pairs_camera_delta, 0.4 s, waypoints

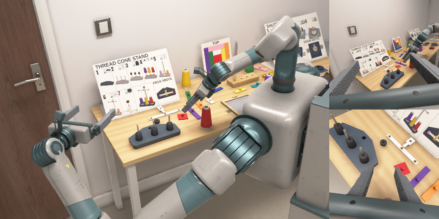R 107 -15 1725, -52 58 63, 38 -51 78, 52. L -238 6 1209, 33 -43 84, 94 9 -32, 128. Base. Camera 1019, -6 -85 -52

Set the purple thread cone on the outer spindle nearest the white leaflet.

R: position x=+118 y=-118 z=+49 rotation rx=+1.4 ry=+16.2 rz=+10.6 | L: position x=+0 y=+0 z=+0 | base forward=+0 left=+0 turn_left=+0.0
